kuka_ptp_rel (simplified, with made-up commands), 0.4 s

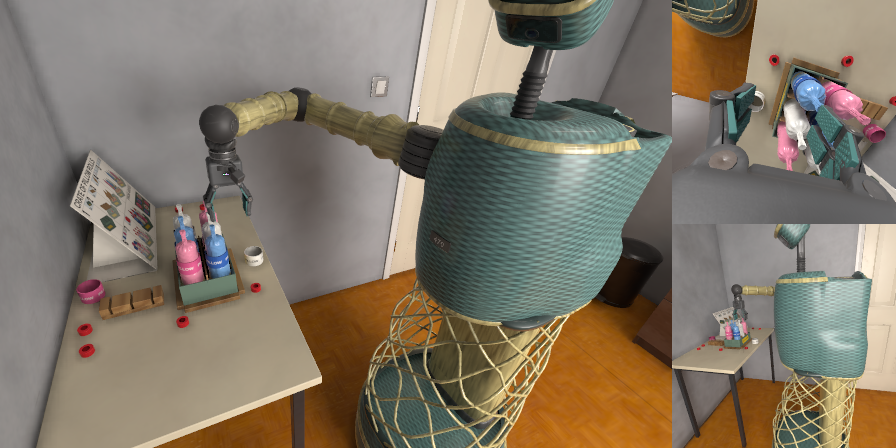R joints 98 77 91 124 96 96 -38, 575 -395 257, 1 0 -100, 100 -9 1, 78. Torso joints 621. Base. Camera 743 433 737, -44 -72 -54, -87 49 5

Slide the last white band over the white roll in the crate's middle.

PTP_REL {A1 -2.16, A2 9.23, A3 -3.61, A4 4.95, A5 -4.29, A6 -3.78, A7 -4.64}
